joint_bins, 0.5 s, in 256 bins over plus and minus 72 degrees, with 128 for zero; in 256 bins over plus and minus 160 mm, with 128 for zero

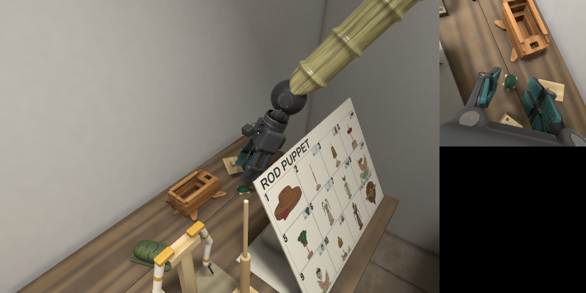R joints 145 23 11 113 -18 -17 145, 754 -213 80, 31 29 -91, 69 -72 1, 56. Torso joints 453. Camera 454 333 587, 48 -67 -57, -83 -56 -4

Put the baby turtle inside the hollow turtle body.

126 128 128 128 128 130 128 59 128
